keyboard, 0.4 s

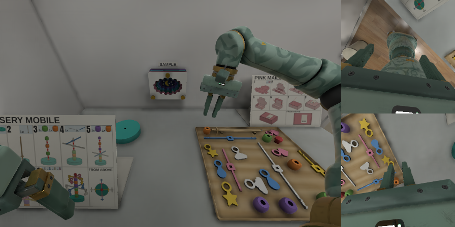R 139 236 349, -16 98 -14, -97 -13 21, 20. L -206 214 38, 0 100 0, 89 0 46, 110. Base. Head -27 34. Camera 472, 0 57 82, 100 0 0

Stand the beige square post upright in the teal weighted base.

R> d39 f33 w28 k4 e16 j3
